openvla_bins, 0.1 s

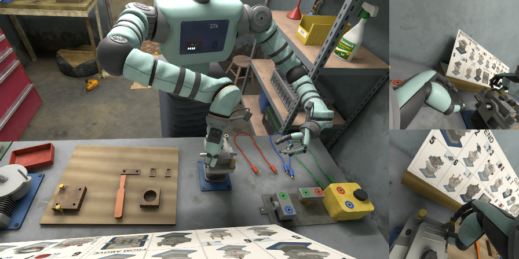R 52 97 630, -6 69 73, -31 68 -66, 2, tips 15 28 90, 17 49 92, 5 37 57. L 282 56 693, -98 20 9, -9 -72 69, 12, tips 13 -22 104, 13 -56 105, 5 -37 62. Base. Camera 678, 6 -69 -72

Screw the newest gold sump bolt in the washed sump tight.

128 128 128 128 133 133 12 128 127 128 128 129 128 128 128 128 128 128 128 128 128 128 38 128 128 128 128 128 128 128 128 128 128 128 128
